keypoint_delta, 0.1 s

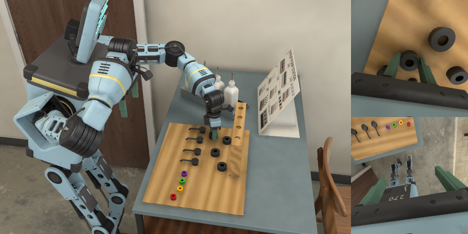R -185 739 1071, 0 100 0, -23 0 -97, 110. L 138 1149 1382, 1 100 1, 11 0 -99, 40. Base. Camera 1172, -2 60 80, 100 4 0

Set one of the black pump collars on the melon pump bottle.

L500497500499499508501499491 B500500500
